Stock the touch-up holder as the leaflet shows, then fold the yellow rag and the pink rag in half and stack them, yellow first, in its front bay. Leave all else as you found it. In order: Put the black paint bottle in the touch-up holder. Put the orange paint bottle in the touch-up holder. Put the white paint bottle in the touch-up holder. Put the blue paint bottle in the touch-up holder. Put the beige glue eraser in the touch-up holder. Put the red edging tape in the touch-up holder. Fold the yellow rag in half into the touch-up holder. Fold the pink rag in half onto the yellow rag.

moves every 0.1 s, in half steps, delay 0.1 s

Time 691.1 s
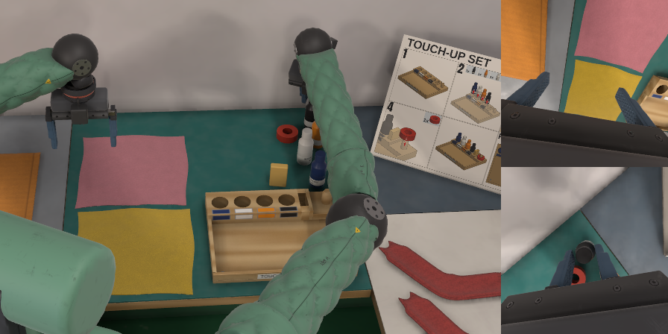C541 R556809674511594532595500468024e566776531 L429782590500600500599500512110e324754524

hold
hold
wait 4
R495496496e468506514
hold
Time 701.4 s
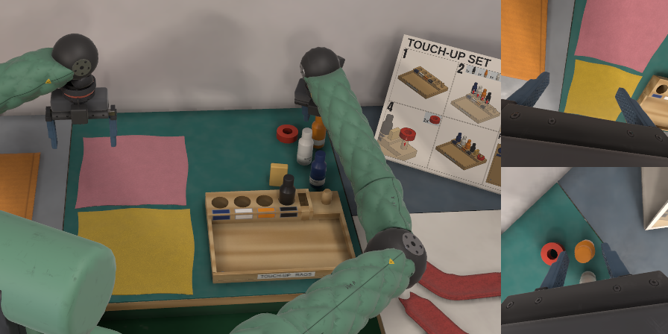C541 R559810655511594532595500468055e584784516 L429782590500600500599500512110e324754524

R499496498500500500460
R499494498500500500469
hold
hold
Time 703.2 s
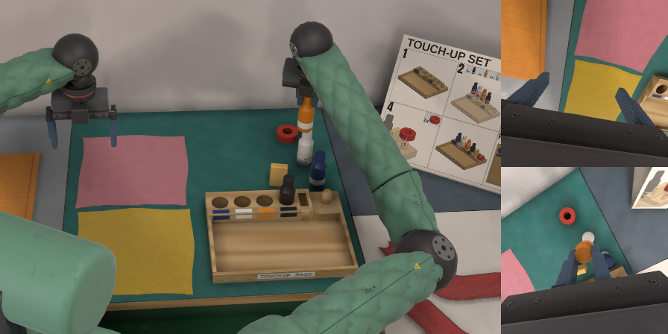C541 R547781631506594534599500484023e597776507 L429782590500600500599500512110e324754524

R447500400498480501500e526518465
R448500401498480501500e523518468
R446504401498480501500
R450514407498482501500
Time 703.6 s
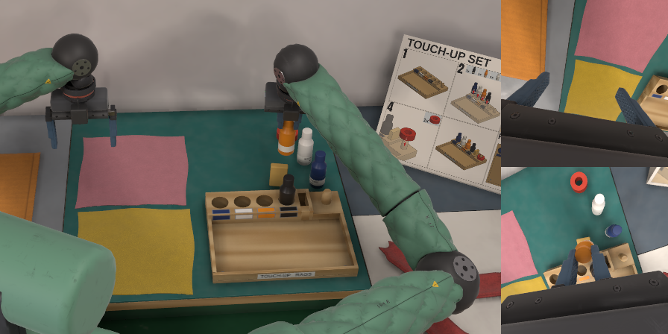C541 R535781609501594535600500499023e605778497 L429782590500600500599500512110e324754524

R460542423498484501500
R472570446498490501500
R484576472500494500500
R492566489
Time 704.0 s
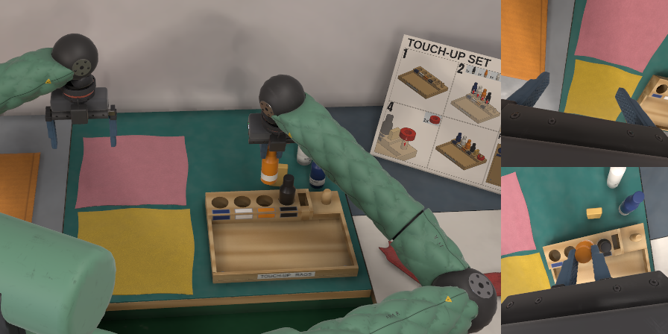C541 R527790594496594534600500510023e610781489 L429782590500600500599500512110e324754524

R496534495
hold
hold
hold
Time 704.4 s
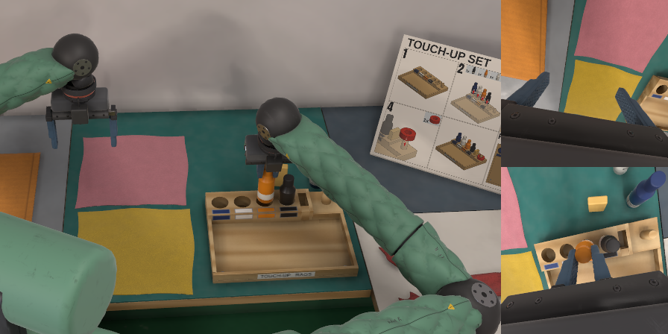C541 R526799592496594534599500511023e612783486 L429782590500600500599500512110e324754524

R497506500
R497516500
R496522498
R498524497
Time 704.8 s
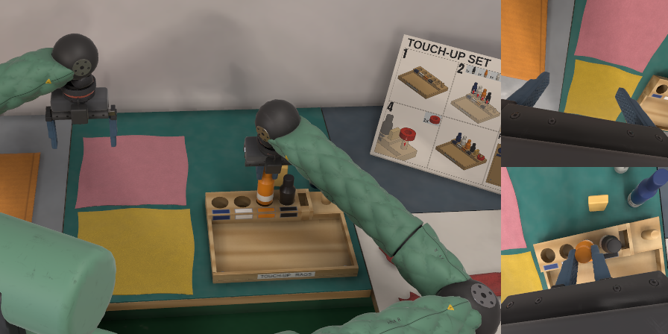C541 R526801592496594534599500511023e612784485 L429782590500600500599500512110e324754524

R498524497
R499520498
R500510497
R499502496
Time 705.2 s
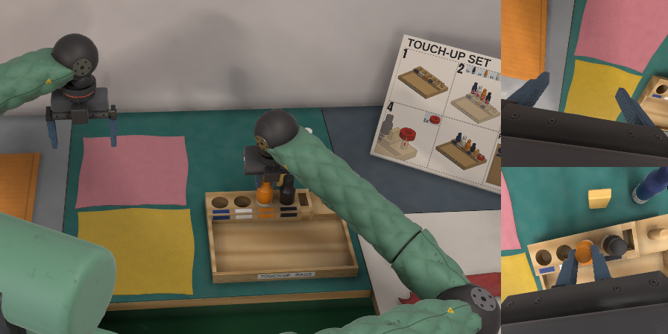C541 R526807592496594534599500511023e612785484 L429782590500600500599500512110e324754524

hold
hold
R499496498500500500512
hold
hold
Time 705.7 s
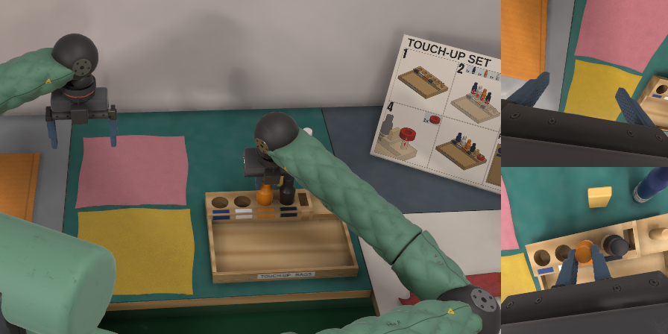C541 R526808592496594534599500511023e612785484 L429782590500600500599500512110e324754524

hold
R499492498
R499472498
R499448498
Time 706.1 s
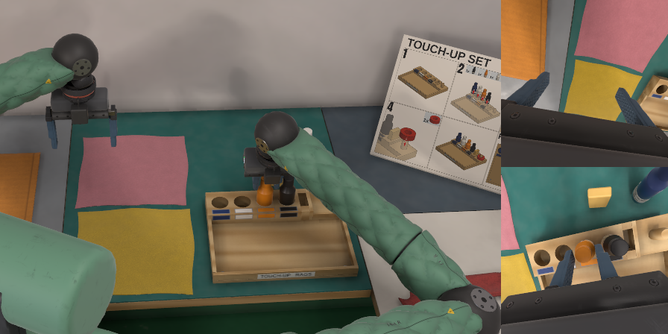C541 R526808592496594534599500511035e612785484 L429782590500600500599500512110e324754524

R500426503
R506414511500500500504
R520428537
R532454563500500500504
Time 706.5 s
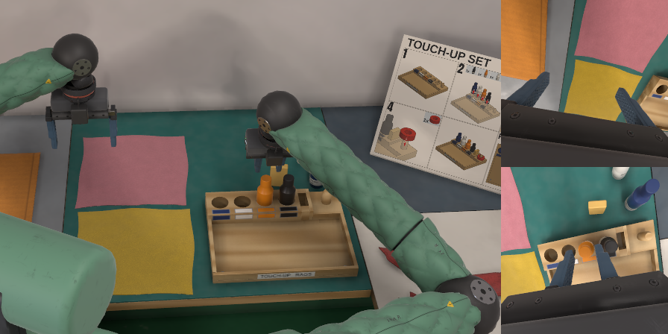C541 R526794594496594534599500511039e611781488 L429782590500600500599500512110e324754524

R540478580
R545492584500500500504
R546496585
R546494585502502499504e459510546
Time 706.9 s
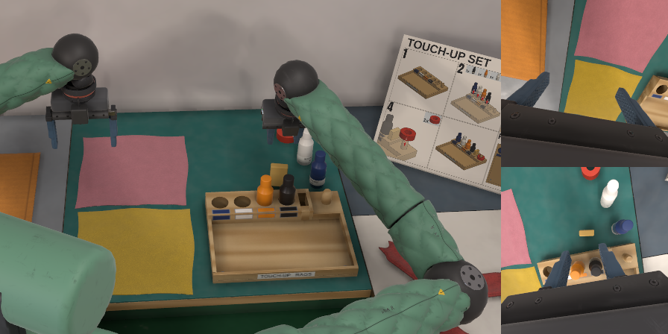C541 R534788608496594534599501511047e606780495 L429782590500600500599500512110e324754524

R545496586
R544502582502500499503
R540522573
R533542560
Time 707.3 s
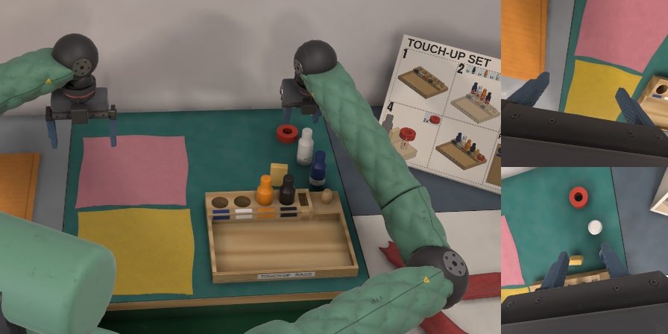C541 R546788629496594533599501511054e599780503 L429782590500600500599500512110e324754524

R518552534
R507550512
R500530500
hold
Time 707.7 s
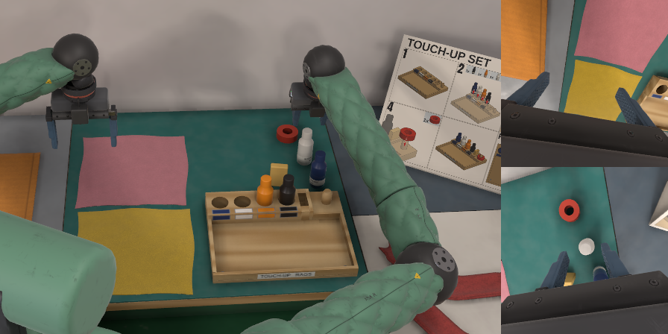C541 R551799638496594533599501511054e596782505 L429782590500600500599500512110e324754524

hold
hold
R497516500
R498536501
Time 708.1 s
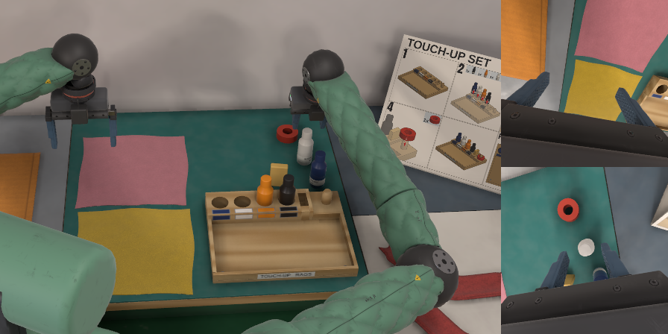C541 R551800638496594534599500511054e596783505 L429782590500600500599500512110e324754524

R498542501
R497536500
R498520497
R498504497
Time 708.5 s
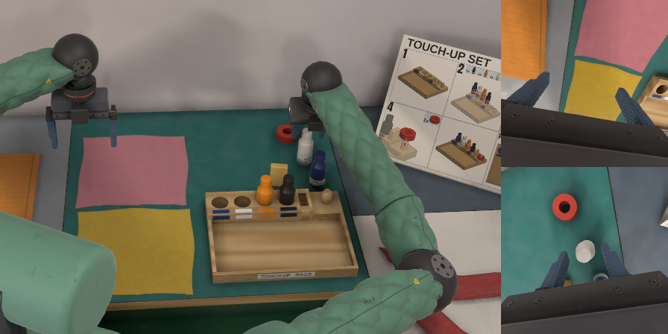C541 R551809639496594534599500511054e596786504 L429782590500600500599500512110e324754524

hold
R499496498
R499496498500502500460
R499496498500502500460
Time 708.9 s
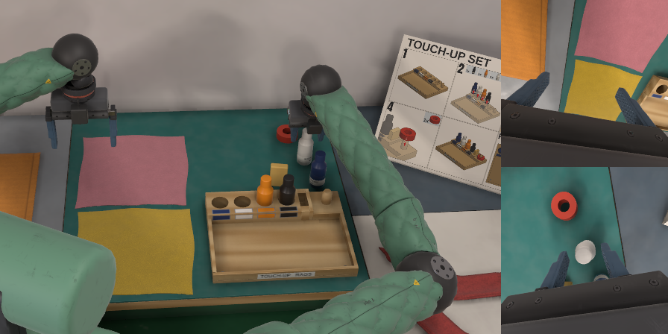C541 R550810639496594534599500511054e596786504 L429782590500600500599500512110e324754524

R498496497502500499460
R498494497502500499460
R498494497500500500474
R499498498
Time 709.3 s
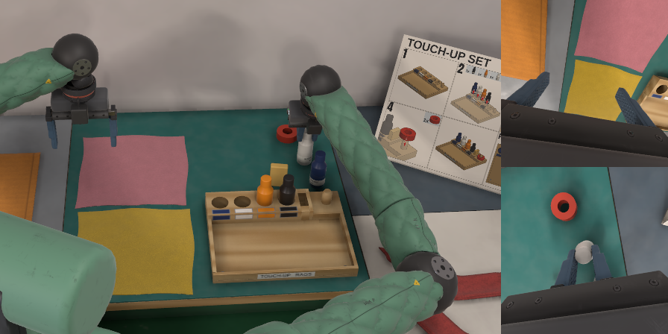C541 R550810639497594534599500510023e596786504 L429782590500600500599500512110e324754524

hold
hold
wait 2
R499470498
R499440498e483490520
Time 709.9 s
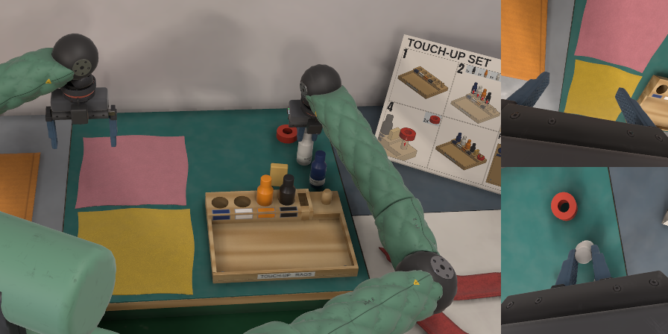C541 R550810639496594534599500510023e596786504 L429782590500600500599500512110e324754524

R498412497e479482528
R496394495
R494390492
R488394484
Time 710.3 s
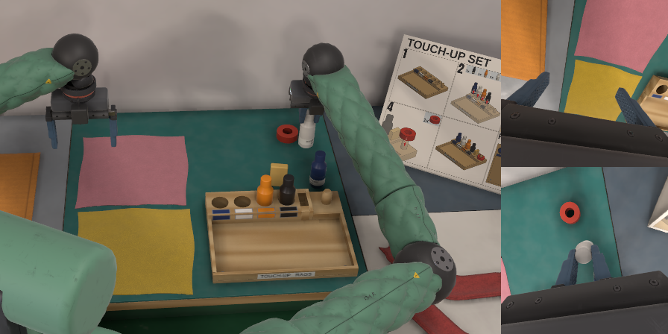C541 R550794639496594534599500510023e595781507 L429782590500600500599500512110e324754524

R469420458
R448452431
R438478417
R432492413
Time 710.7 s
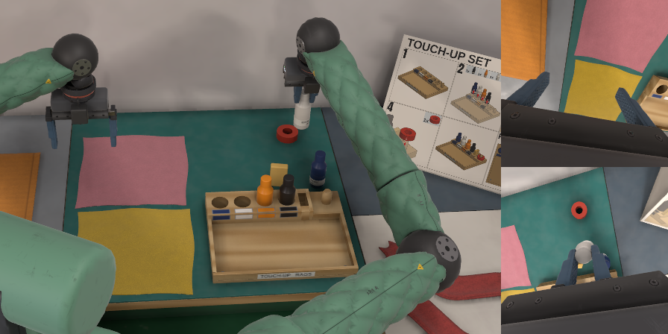C541 R546778633497594534599500510023e597775507 L429782590500600500599500512110e324754524

R432496413e504522489
R431498412
R431500412
R431502412
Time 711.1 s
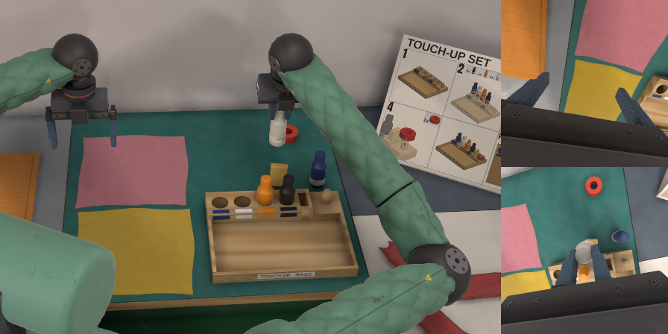C541 R530776612497594535599500510023e601778502 L429782590500600500599500512110e324754524

R435516414
R441536424
R459568448
R478590474
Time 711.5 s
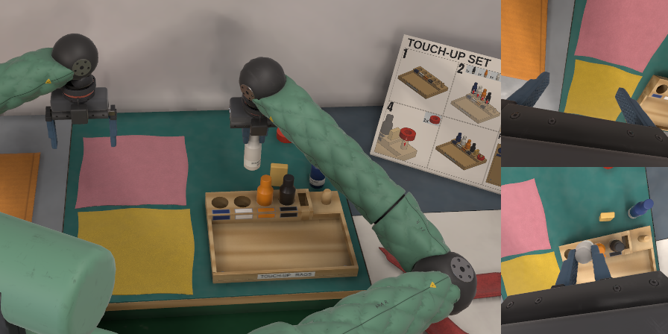C541 R516780594497594535599500510023e603780499 L429782590500600500599500512110e324754524

R492584489
R498566494
R499532496
hold
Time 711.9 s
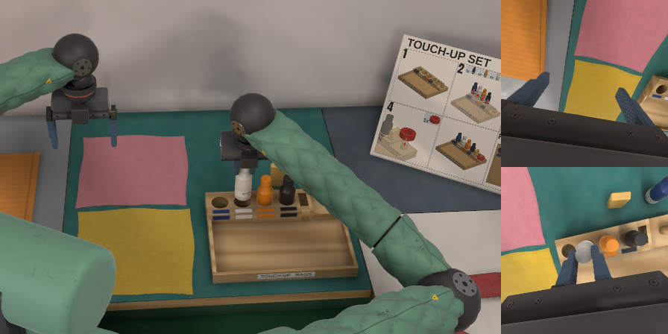C541 R513798591496594534599500510023e605786493 L429782590500600500599500512110e324754524

hold
hold
R497512500
R497528500
